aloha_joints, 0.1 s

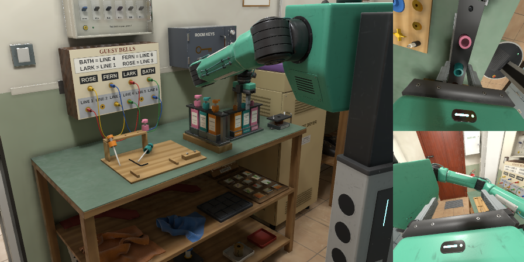R joints 33 22 -3 129 -61 84 -27, 381 -103 518, -27 96 -7, 96 27 4, 110. L joints 69 12 -79 70 -112 89 -13, 665 11 147, 0 0 -100, -94 -35 0, 41. Torso joints 750. Base. Camera -809 821 594, 88 -33 -32, -36 -93 -2
[1.202, 0.203, -1.375, 1.226, -1.954, 1.548, -0.228, 0.37, 0.569, 0.384, -0.052, 2.258, -1.069, 1.462, -0.464, 1.00, 0.750, 0.000, 0.000, 0.000]

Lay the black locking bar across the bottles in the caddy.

[1.203, 0.202, -1.375, 1.225, -1.953, 1.549, -0.228, 0.55, 0.569, 0.384, -0.052, 2.258, -1.069, 1.462, -0.464, 1.00, 0.750, 0.000, 0.000, 0.000]
